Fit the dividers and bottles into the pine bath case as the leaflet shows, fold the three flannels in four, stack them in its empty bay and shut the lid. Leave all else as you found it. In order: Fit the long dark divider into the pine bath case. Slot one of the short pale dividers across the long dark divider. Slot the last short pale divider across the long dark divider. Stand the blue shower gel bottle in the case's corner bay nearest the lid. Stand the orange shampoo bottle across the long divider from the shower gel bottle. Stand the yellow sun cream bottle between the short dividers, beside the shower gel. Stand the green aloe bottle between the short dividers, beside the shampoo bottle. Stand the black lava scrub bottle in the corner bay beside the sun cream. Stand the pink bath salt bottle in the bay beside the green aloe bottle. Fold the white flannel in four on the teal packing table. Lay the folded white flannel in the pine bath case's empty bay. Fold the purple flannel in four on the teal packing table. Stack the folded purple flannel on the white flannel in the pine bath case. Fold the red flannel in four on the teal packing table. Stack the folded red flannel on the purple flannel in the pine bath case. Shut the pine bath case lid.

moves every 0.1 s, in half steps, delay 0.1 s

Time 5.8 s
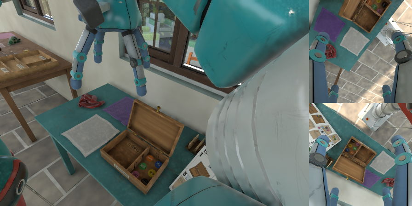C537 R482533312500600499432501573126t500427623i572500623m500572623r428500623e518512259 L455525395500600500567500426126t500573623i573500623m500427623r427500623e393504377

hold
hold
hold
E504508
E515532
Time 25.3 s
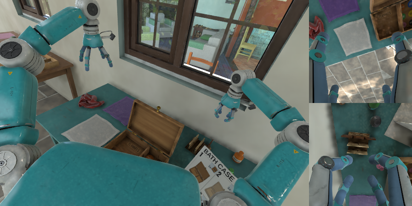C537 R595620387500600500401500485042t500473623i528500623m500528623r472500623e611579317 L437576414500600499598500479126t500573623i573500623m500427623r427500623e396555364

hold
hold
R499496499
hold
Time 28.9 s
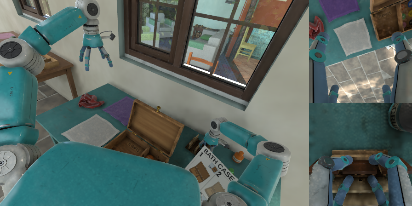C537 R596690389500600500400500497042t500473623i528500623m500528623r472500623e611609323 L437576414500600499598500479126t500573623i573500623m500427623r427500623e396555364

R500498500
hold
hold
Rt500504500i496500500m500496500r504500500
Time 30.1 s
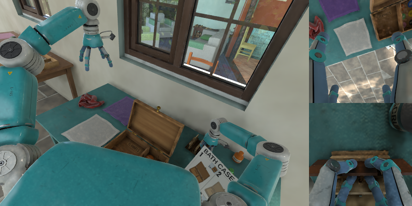C537 R596691389500600500400500497022t500483623i518500623m500518623r482500623e611610323 L437576414500600499598500479126t500573623i573500623m500427623r427500623e396555364

Rt500505500i495500500m500495500r505500500
Rt500505500i494500500m500494500r506500500
Rt500505500i494500500m500494500r506500500
Rt500501500i494500500m500494500r506500500
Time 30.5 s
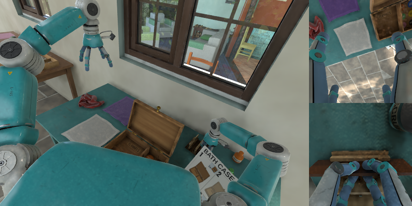C537 R596691389500600500400500497011t500489623i513500624m500513624r487500624e611610323 L437576414500600499598500479126t500573623i573500623m500427623r427500623e396555364

Rt500502499i497500499m500497499r503500499
Rt500508495i489500493m500489493r511500493
Rt500514492i482500488m500481488r519500488
Rt500517490i478500485m500477484r523500484
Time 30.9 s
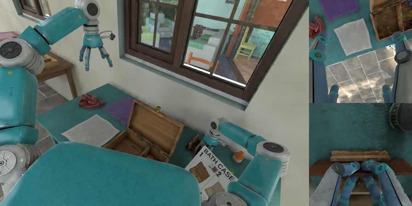C537 R596691389500600500400500497008t500490623i510500623m500511623r489500623e611609323 L437576414500600499598500479126t500573623i573500623m500427623r427500623e396555364

hold
Rt500515491
Rm500479486r521500486
hold
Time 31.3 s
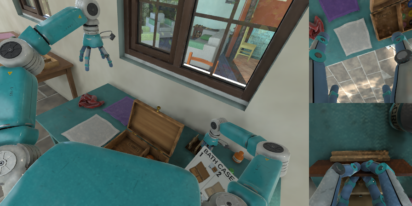C537 R596691389500600500400500497006t500491623i510500622m500510623r490500623e611610323 L437576414500600499598500479126t500573623i573500623m500427623r427500623e396555364

hold
hold
hold
hold
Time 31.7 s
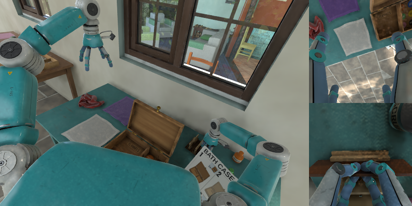C537 R596691389500600500400500497006t500491623i510500622m500510623r490500623e611610323 L437576414500600499598500479126t500573623i573500623m500427623r427500623e396555364

hold
hold
hold
R499492499
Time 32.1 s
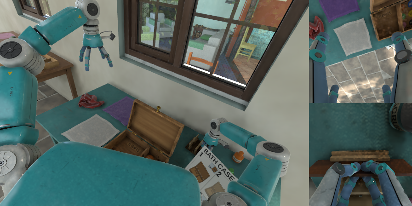C537 R596691389500600500400500497006t500491623i510500622m500510623r490500623e611610323 L437576414500600499598500479126t500573623i573500623m500427623r427500623e396555364

R499488499
R501482499
R500476497
R499468499
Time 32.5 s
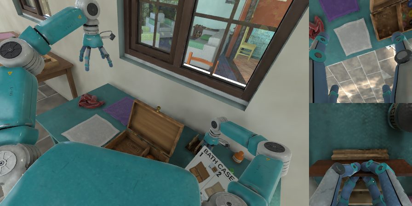C537 R596688389500600500400500497006t500491623i510500622m500510623r490500623e611609322 L437576414500600499598500479126t500573623i573500623m500427623r427500623e396555364

R499462499
R499464499
R500470497501498499500
R500480497
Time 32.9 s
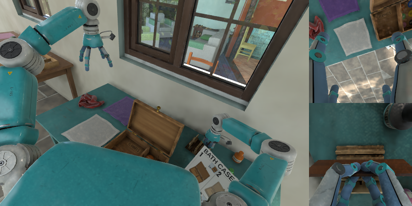C537 R596682389500600500400500497006t500491623i510500622m500510623r490500623e612605321 L437576414500600499598500479126t500573623i573500623m500427623r427500623e396555364

R501488499
hold
R499496499
R499496499
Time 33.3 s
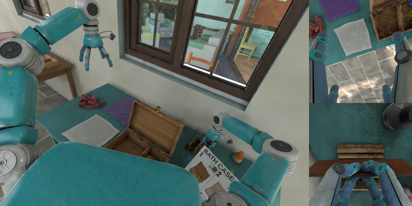C537 R596680389500600501400500496006t500491623i510500622m500510623r490500623e613604321 L437576414500600499598500479126t500573623i573500623m500427623r427500623e396555364

hold
hold
R500490497
R500482497
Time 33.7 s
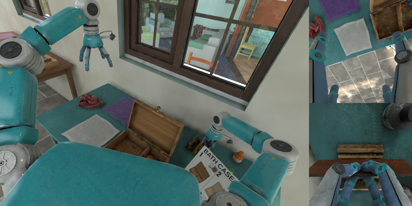C537 R596680389500600500400501496006t500491623i510500622m500510623r490500623e613604321 L437576414500600499598500479126t500573623i573500623m500427623r427500623e396555364

R499466499
R499452499i480499487r521499486
R497436497
R497424497e503460491
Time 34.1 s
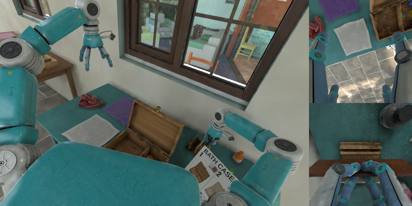C537 R596672389501600501400501496006t500491623i510500622m500510623r490500623e613601320 L437576414500600499598500479126t500573623i573500623m500427623r427500623e396555364

R498414496499500501500i480499487r521499486e501458493
R497410494i480499487r521499487e501460490
R497406497i480499487r521499487e498460493
R497406497i480499487r521499486e496460496
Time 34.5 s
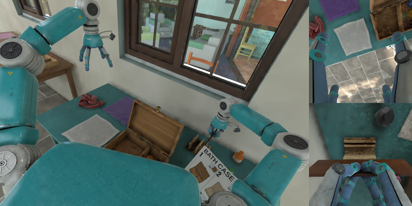C537 R595654388500600500400500496006t500491623i510500622m500510623r490500623e614593318 L437576414500600499598500479126t500573623i573500623m500427623r427500623e396555364

R497408497i480499487r521499486
R496408496i480499487r521499486
R494410494i480499487r521499486
R490412493i480499487r521499486
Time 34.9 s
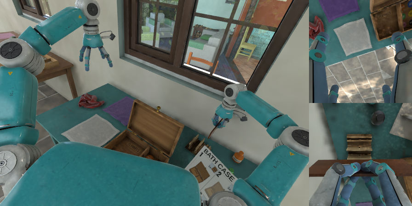C537 R595635388500600500400500496006t500491623i510500622m500510623r490500623e613585317 L437576414500600499598500479126t500573623i573500623m500427623r427500623e396555364

R481424488i480498487r521498486
R469436484i480498487r521498486
R453456477500498500500i480498487r521498486e494474494
R439470469500496500500i480498487r521498486
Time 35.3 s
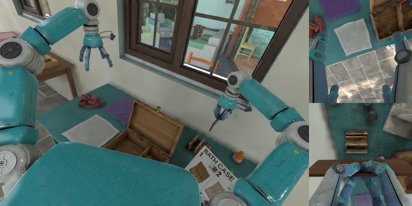C537 R590620385500600500400500496006t500491623i510500622m500510623r490500623e611579317 L437576414500600499598500479126t500573623i573500623m500427623r427500623e396555364

R427482463499494501500i480498487r521498486
R421488461i480498487r521498486
R419492461500496500500t500515490i480498487r521498486
R417492462500494500500i480498487r521498486
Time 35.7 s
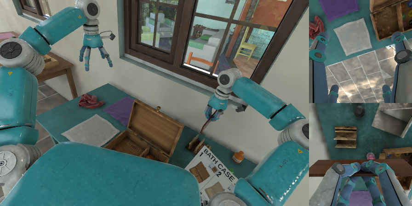C537 R574617378500600500400500493006t500491623i510500622m500510623r490500623e611575316 L437576414500600499598500479126t500573623i573500623m500427623r427500623e396555364

R416492461i480498487r521498486e485482510
R417490459500496500500i480498487r521498486
R419492461500494500500i480498487r521498486
R420496462i480498487r521498486
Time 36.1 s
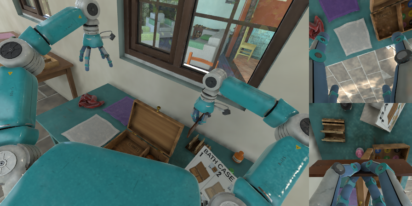C537 R556616370500600500401500489006t500491622i510500622m500510623r490500623e607572318 L437576414500600499598500479126t500573623i573500623m500427623r427500623e396555364

R419500463499496501500i480498487r521498486
R419506466i480498487r521498486
R422518472500498503500i480498487r521498486
R423530476501498501500i480498487r521498486e464498535
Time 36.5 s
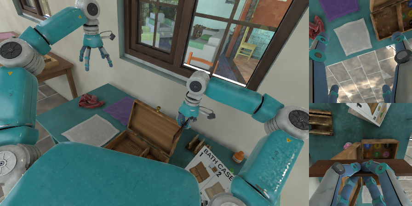C537 R539617363500600500401500486006t500491622i510500622m500510623r490500623e602570324 L437576414500600499598500479126t500573623i573500623m500427623r427500623e396555364

R425540480500498500500i480498487r521498486e457500539
R426544482i480498487r521498486
R428546483i480498487r521498486
R430548483i480498487r521498486
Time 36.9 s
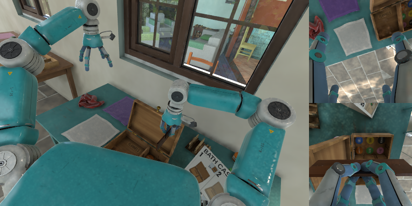C537 R523626359500600500401500485006t500491622i510500622m500510623r490500623e592570332 L437576414500600499598500479126t500573623i573500623m500427623r427500623e396555364

R435552484i480498487r521498486
R442556486i480498487r521498486
R457564490i480498487r521498486
R472572492i480498487r521498486e474536525
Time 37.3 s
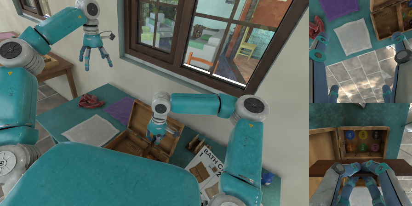C537 R510639356500600500401500485006t500491622i510500622m500510623r490500623e582575341 L437576414500600499598500479126t500573623i573500623m500427623r427500623e396555364

R486580495i480498487r521498486e481540520
R493582499i480498487r521498486e489544517
R499580499i480498487r521498486e495550514
R500576497i480498487r521498486e495544511
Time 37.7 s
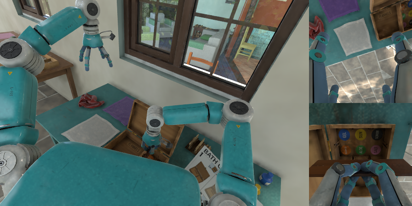C537 R507656356500600500401500485006t500491622i510500622m500510623r490500623e577583346 L437576414500600500598500479126t500573623i573500623m500427623r427500623e396555364

R500562497i480498487r521498486
R499548499i480498487r521498486
R500530500i480498487r521498486
R501518499i480498487r521498486
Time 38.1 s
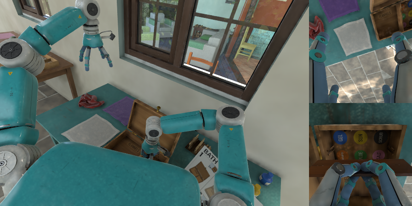C537 R507669356500600500401500485006t500491622i510500622m500510623r490500623e576592348 L437576414500600499598500479126t500573623i573500623m500427623r427500623e396555364

R500506497i480498487r521498486
R499500499i480497487r521497486
Ri480497487r521497486
Ri480497487r521497486
Ri480497487r521497486 E502500
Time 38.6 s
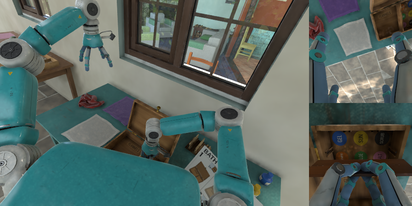C537 R507671356500600500401500485006t500491622i510500622m500510623r490500623e575593348 L437576414500600499598500479126t500573623i573500623m500427623r427500623e396555364

Ri480497487r521497486 E519502
Rt500515491i480497487r521497486 E548505
Ri480497487r521497486 E578509
Ri480497487r521497486 E593510
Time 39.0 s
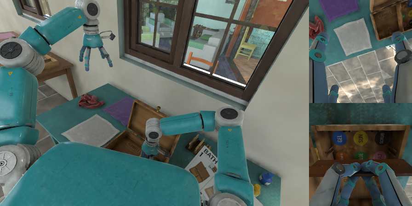C537 R507671356500600500401500485006t500491622i510500622m500510623r490500623e575593348 L437576414500600499598500479126t500573623i573500623m500427623r427500623e396555364

Ri480497487r521497486 E587510
Ri480497487r521497486 E559506
Ri480497487r521497486
Ri480497487r521497486
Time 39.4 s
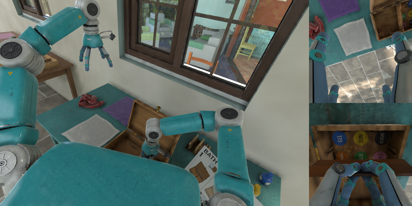C537 R507671356500600500401500485006t500491623i510500622m500510623r490500623e575593348 L437576414500600499598500479126t500573623i573500623m500427623r427500623e396555364

Ri480497487r521497486
Ri480497487r521497486
Ri480497487r521497486
Ri480497487r521497486
Ri480497487r521497486
R499498498i480497487r521497486
R499500498i480497487r521497486
R499504498500502500500i480497487r521497486
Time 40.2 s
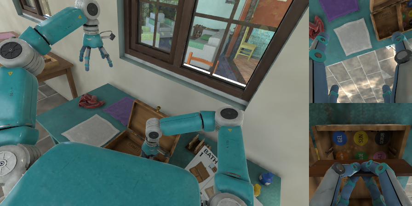C537 R507671356500600500401500485006t500491623i510500622m500510623r490500623e575593348 L437576414500600499598500479126t500573623i573500623m500427623r427500623e396555364

R499506496i480497487r521497486
R497508497i480497487r521497486
R497508497i480497487r521497486
R499508498i480497487r521497486
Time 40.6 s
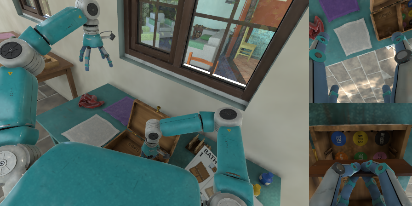C537 R507673355500600500401500486006t500491623i510500622m500510623r490500623e575595348 L437576414500600499598500479126t500573623i573500623m500427623r427500623e396555364

R499510498499502498500i480497487r521497486
R499510498i480497487r521497486
R499508498i480497487r521497486
R499508498i480497487r521497486
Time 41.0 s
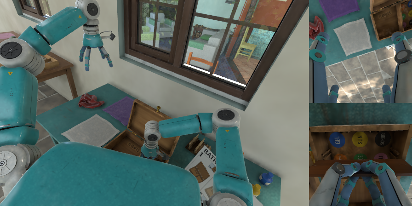C537 R507675355501600500401501487006t500491623i510500622m500510623r490500623e574596349 L437576414500600499598500479126t500573623i573500623m500427623r427500623e396555364

R499510498i480497487r521497486
R499510498i480497487r521497486
R499508498i480497487r521497486
R499508498i480497487r521497486
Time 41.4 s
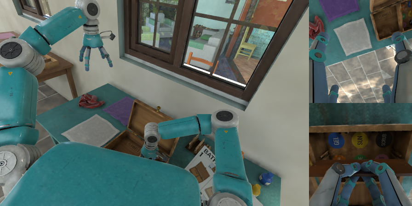C537 R507678355501600500401501487006t500491623i510500622m500510623r490500623e574598349 L437576414500600499598500479126t500573623i573500623m500427623r427500623e396555364

R501510497t500515490i480497487r521497486
R501510497i480497487r521497486
R499508498i480497487r521497486
R499508498i480497487r521497486
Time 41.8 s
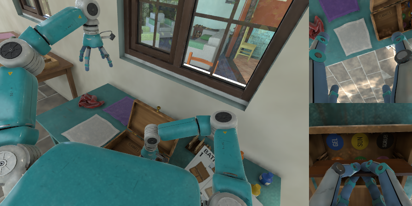C537 R507680355501600500401501487005t500491622i510500622m500510623r490500623e573600349 L437576414500600499598500479126t500573623i573500623m500427623r427500623e396555364

R499510498i480497487r521497486
R499510498i480497487r521497486
R499508498i480497487r521497486
R499508498i480497487r521497486
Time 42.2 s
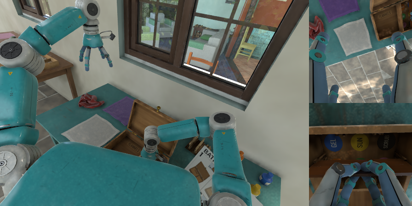C537 R507683355501600500401501487005t500491622i510500622m500510623r490500623e573601349 L437576414500600499598500479126t500573623i573500623m500427623r427500623e396555364

R500510500i480497487r521497486
R500510500i480497487r521497486
R499508498i480496487r521497486
R499508498i480496487r521497486
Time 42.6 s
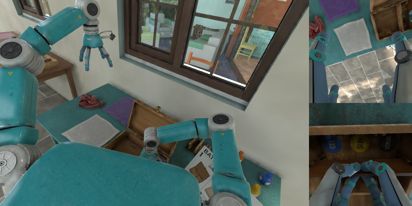C537 R507686355501600500401501487006t500491622i510500622m500510623r490500623e573603349 L437576414500600499598500479126t500573623i573500623m500427623r427500623e396555364

R499508498i480496487r521496486
R499508498i480496487r521496486
R499510498i480496487r521496486
R499510498i480496487r521496486
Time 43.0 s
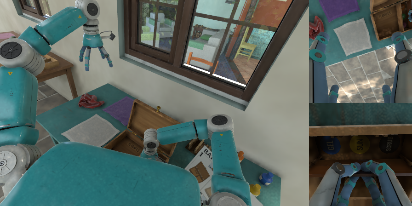C537 R506688355501600500401501487006t500491622i510500622m500510623r490500623e572605349 L437576414500600499598500479126t500573623i573500623m500427623r427500623e396555364

R499508498i480496487r521496486
R501508497i480496487r521496486
R502508499i480496487r521496486
R500504500i480496487r521496486
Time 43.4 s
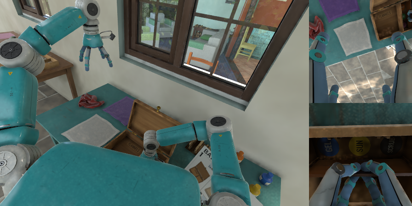C537 R507690355501600500401501487006t500491622i510500622m500510623r490500623e572607349 L437576414500600499598500479126t500573623i573500623m500427623r427500623e396555364

R499502498i480496487r521496486
R499498498i480496487r521496486
Ri480496487r521496486
Ri480496487r521496486
Ri480496487r521496486
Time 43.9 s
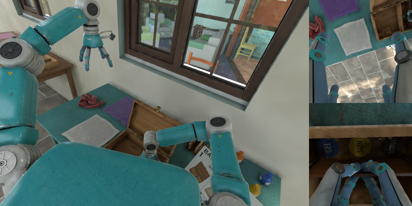C537 R507691355501600500401501487005t500491622i510500622m500510623r490500623e572607349 L437576414500600499598500479126t500573623i573500623m500427623r427500623e396555364

Ri480496487r521496486
Ri480496487r521496486
Rt500509495i488498493m500487493r513498493
Rt500502499i498500499m500498499r502500499
Rt500499500i501500500m500501500r499500500
Rt500498500i502500500m500502500r498500500
Rt500497500i503500500m500503500r497500500
Rt500494500i506500500m500506500r494500500
Rt500488500i512500500m500512500r489500500
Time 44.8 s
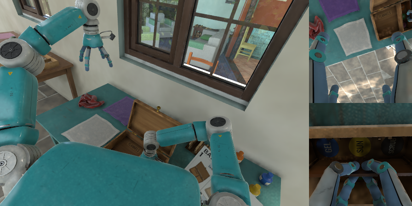C537 R507691355501600500401501487012t500488623i513500623m500513623r487500623e572607349 L437576414500600499598500479126t500573623i573500623m500427623r427500623e396555364

Ri510500500m500510500
Rt500494500i507500500m500506500r494500500
Ri502500500
hold
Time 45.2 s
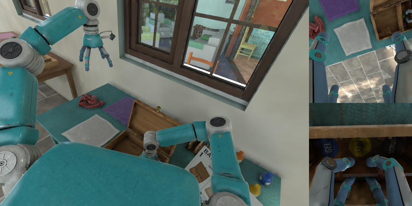C537 R507691355501600500401501487032t500477623i523500623m500523623r477500623e572607349 L437576414500600499598500479126t500573623i573500623m500427623r427500623e396555364

hold
R499492498
R499484498
R499472498
R499462498
R499458498
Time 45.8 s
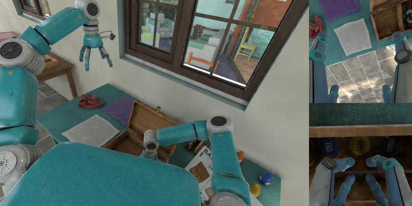C537 R506688355501600500401501487032t500477623i522500623m500523623r477500623e572605349 L437576414500600499598500479126t500573623i573500623m500427623r427500623e396555364

R501460497
R502468499
R500480500
R499490498
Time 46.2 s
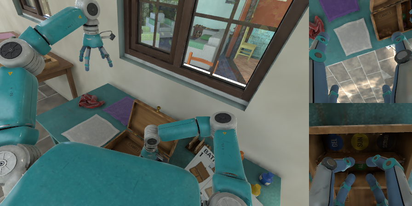C537 R507681355501600500401500487032t500477623i522500623m500523623r477500623e574601349 L437576414500600499598500479126t500573623i573500623m500427623r427500623e396555364

hold
hold
hold
hold
R499490498t500496500i504500500m500504500r496500500
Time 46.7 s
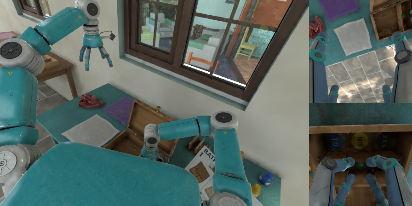C537 R507680355501600500401501487032t500477623i522500623m500523623r477500623e574600349 L437576414500600499598500479126t500573623i573500623m500427623r427500623e396555364

R499482498
R502468499502504499500
R504454499502506499500
R504438499501508502500
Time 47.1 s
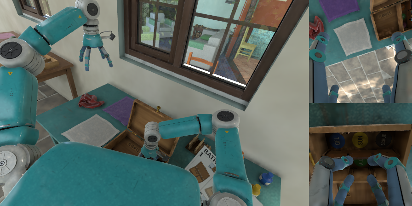C537 R507675355501600500401501489039t500474623i526500623m500526623r474500623e574598349 L437576414500600499598500479126t500573623i573500623m500427623r427500623e396555364

R503424497500510500500
R506414498500510500500e512444487
R506410498500510500500e514442485
R504406499500512500500e511444483
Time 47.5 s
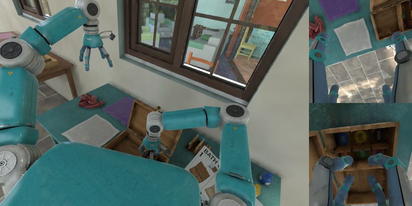C537 R508659355500600501400500495040t500473623i526500623m500526623r473500623e577588347 L437576414500600499598500479126t500573623i573500623m500427623r427500623e396555364

R506406498500512500500e510448481
R506408498500512500500e510450480
R508412497500512500500e509452478
R513416500500514500500
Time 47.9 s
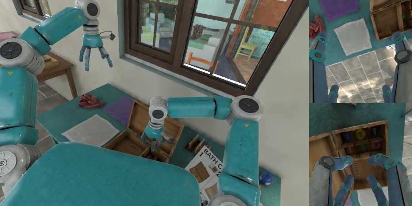C537 R509640355500600501400500505040t500473623i526500623m500526623r473500623e579577343 L437576414500600499598500479126t500573623i573500623m500427623r427500623e396555364

R520424503500516500500
R535440509500522500500
R546456511500526500500
R558468516500528500500
